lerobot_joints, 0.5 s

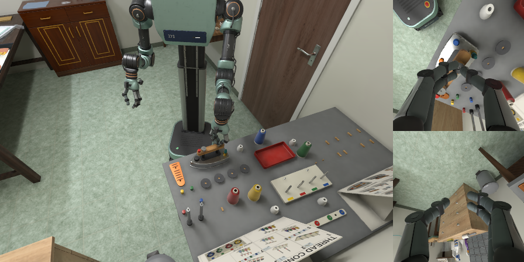R joints -15 8 138 0 -100 -64, 390 -278 188, 39 -11 -91, 36 93 5, 32, tips 0 -25 145, 12 24 147, -12 24 147. L joints 30 -2 78 -2 -109 -120, 567 227 150, 0 0 -100, 51 86 0, 3, tips 0 11 145, 12 -7 146, -12 -9 146. Torso joints 824. Base. Camera 1185 195 942, -64 -8 -76, -12 99 0
{"right_j1.pos": -15.1, "right_j2.pos": 8.3, "right_j3.pos": 137.9, "right_j4.pos": 0.4, "right_j5.pos": -99.8, "right_j6.pos": -64.1, "right_grip.pos": 25, "right_thumb_x.pos": 0.0, "right_thumb_y.pos": -25.2, "right_thumb_z.pos": 145.1, "right_index_x.pos": 11.5, "right_index_y.pos": 24.0, "right_index_z.pos": 146.6, "right_middle_x.pos": -11.5, "right_middle_y.pos": 24.0, "right_middle_z.pos": 146.6, "left_j1.pos": 30.3, "left_j2.pos": -1.6, "left_j3.pos": 78.4, "left_j4.pos": -1.6, "left_j5.pos": -108.6, "left_j6.pos": -120.4, "left_grip.pos": 2, "left_thumb_x.pos": 0.0, "left_thumb_y.pos": 11.4, "left_thumb_z.pos": 145.5, "left_index_x.pos": 11.5, "left_index_y.pos": -7.5, "left_index_z.pos": 145.9, "left_middle_x.pos": -11.5, "left_middle_y.pos": -9.4, "left_middle_z.pos": 146.0, "t1.pos": 824.1, "forward.pos": 0.0, "left.pos": 0.0, "turn_left.pos": 0.0}

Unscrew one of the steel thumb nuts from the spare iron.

{"right_j1.pos": -15.0, "right_j2.pos": 8.1, "right_j3.pos": 137.8, "right_j4.pos": 0.3, "right_j5.pos": -99.9, "right_j6.pos": -64.2, "right_grip.pos": 26, "right_thumb_x.pos": 0.0, "right_thumb_y.pos": -25.5, "right_thumb_z.pos": 145.2, "right_index_x.pos": 11.5, "right_index_y.pos": 24.4, "right_index_z.pos": 146.7, "right_middle_x.pos": -11.5, "right_middle_y.pos": 24.4, "right_middle_z.pos": 146.7, "left_j1.pos": 30.2, "left_j2.pos": -1.5, "left_j3.pos": 78.2, "left_j4.pos": -1.4, "left_j5.pos": -108.1, "left_j6.pos": -54.5, "left_grip.pos": 3, "left_thumb_x.pos": 0.0, "left_thumb_y.pos": 10.5, "left_thumb_z.pos": 145.3, "left_index_x.pos": 11.5, "left_index_y.pos": -11.9, "left_index_z.pos": 147.0, "left_middle_x.pos": -11.5, "left_middle_y.pos": -9.5, "left_middle_z.pos": 146.7, "t1.pos": 823.8, "forward.pos": 0.1, "left.pos": 0.0, "turn_left.pos": 0.0}
